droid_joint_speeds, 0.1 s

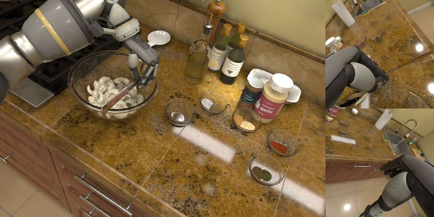R joints 161 13 -70 106 -68 108 -81, 361 58 1335, 0 0 -100, 100 0 0, 81, tips 13 -10 103, 18 89 104, 3 90 105, -11 90 102, -24 88 86. L joints 63 80 -16 67 108 -94 -37, 532 556 1081, -11 -23 -97, -88 48 -1, 0, tips 12 -38 103, 18 -39 105, 4 -40 105, -10 -37 102, -23 -54 92. Torso joints 196. Camera 419 105 1522, 25 62 -74, 96 -24 13

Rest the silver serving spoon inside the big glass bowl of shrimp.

[-0.01, 0.00, 0.00, 0.00, 0.00, 0.00, 0.00, 0.00, 0.000, 0.000, 0.000, 0.000, 0.000, 0.000, 0.000, 0.000, 0.000, 0.000, 0.000, 0.000, 0.000, 0.000, 0.000, -0.02, 0.10, 0.04, -0.59, 0.09, -0.31, -0.28, 1.00, 0.000, 0.000, 0.000, 0.000, 0.000, 0.000, 0.000, 0.000, 0.000, 0.000, 0.000, 0.000, 0.000, 0.000, 0.000, 0.000]
